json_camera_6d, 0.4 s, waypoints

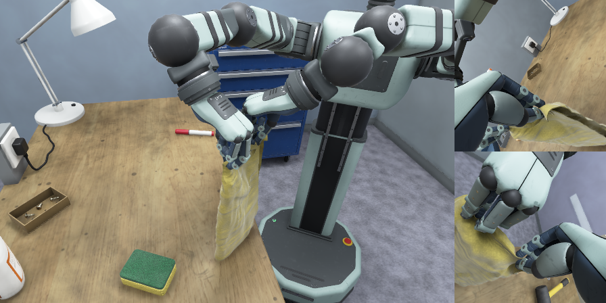R 7 15 484, -3 80 59, 83 35 -44, 0, tips 13 32 105, 21 42 105, 5 42 105, -9 36 46. L 50 -27 546, -17 77 61, 96 27 -6, 0, tips 11 -32 105, 21 -39 105, 3 -40 106, -9 -36 47. Camera 1472, 2 -80 -60
{"right": {"position": [0.007, 0.015, 0.484], "rotation": [0.562, -0.480, 0.674, 0.827, 0.352, -0.438], "gripper": 0.000, "thumb": [0.013, 0.032, 0.105], "index": [0.021, 0.042, 0.105], "middle": [0.005, 0.042, 0.105], "ring": [-0.009, 0.036, 0.046]}, "left": {"position": [0.050, -0.027, 0.546], "rotation": [0.210, -0.581, 0.786, 0.962, 0.266, -0.061], "gripper": 0.000, "thumb": [0.011, -0.032, 0.105], "index": [0.021, -0.039, 0.105], "middle": [0.003, -0.040, 0.106], "ring": [-0.009, -0.036, 0.047]}}

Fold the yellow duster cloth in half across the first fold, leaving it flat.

{"right": {"position": [0.009, 0.016, 0.483], "rotation": [0.562, -0.480, 0.674, 0.827, 0.352, -0.439], "gripper": 0.000, "thumb": [0.014, 0.047, 0.100], "index": [0.018, 0.035, 0.103], "middle": [0.005, 0.037, 0.102], "ring": [-0.009, 0.036, 0.046]}, "left": {"position": [0.052, -0.026, 0.547], "rotation": [0.211, -0.578, 0.788, 0.962, 0.265, -0.064], "gripper": 0.000, "thumb": [0.014, -0.047, 0.100], "index": [0.018, -0.033, 0.102], "middle": [0.004, -0.033, 0.102], "ring": [-0.009, -0.036, 0.047]}}
